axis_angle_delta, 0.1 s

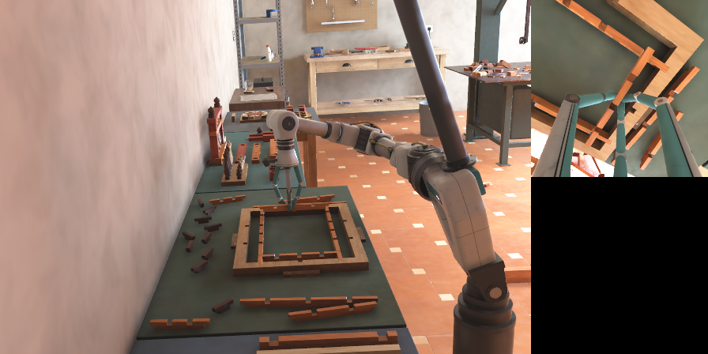R 530 -402 50, -1 5 -100, 3 -100 -5, 6, tips 0 -12 199, 3 7 198, -5 7 198. Base. Camera 549 1380 710, 3 -96 -29, -100 -1 -6

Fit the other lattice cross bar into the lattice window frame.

position: 0.2 -0.2 -1.0; rotation: -0.29 -0.96 0.01 0.6; gripper: 2.1; thumb: 0.0 2.4 -0.9; index: -1.9 -2.0 -1.2; middle: 2.1 -1.6 -1.1
base: 0.0 0.0 0.0
